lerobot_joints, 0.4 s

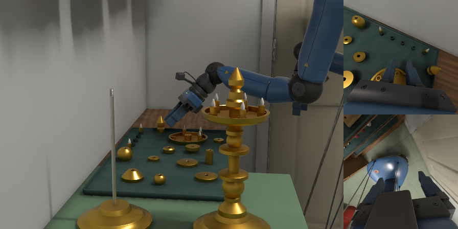R joints 0 -26 132 0 -106 0, 272 -216 843, 0 0 -100, 0 -100 0, 94. L joints -11 6 93 -35 -70 -127, 591 238 855, 55 44 -71, 63 -78 0, 29. Torso joints 693. Base. Camera -180 1589 1230, 48 -85 -22, -87 -49 0
{"right_j1.pos": -0.1, "right_j2.pos": -25.7, "right_j3.pos": 131.7, "right_j4.pos": 0.0, "right_j5.pos": -106.0, "right_j6.pos": 0.1, "right_grip.pos": 100, "left_j1.pos": -10.9, "left_j2.pos": 6.3, "left_j3.pos": 92.7, "left_j4.pos": -34.6, "left_j5.pos": -70.1, "left_j6.pos": -126.7, "left_grip.pos": 31, "t1.pos": 692.9, "forward.pos": 0.0, "left.pos": 0.0, "turn_left.pos": 0.0}

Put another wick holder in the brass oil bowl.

{"right_j1.pos": -0.1, "right_j2.pos": -25.6, "right_j3.pos": 131.7, "right_j4.pos": 0.0, "right_j5.pos": -106.1, "right_j6.pos": 0.1, "right_grip.pos": 100, "left_j1.pos": 2.4, "left_j2.pos": 13.0, "left_j3.pos": 84.1, "left_j4.pos": -32.5, "left_j5.pos": -65.1, "left_j6.pos": -131.2, "left_grip.pos": 31, "t1.pos": 692.9, "forward.pos": 0.1, "left.pos": 0.1, "turn_left.pos": 0.0}
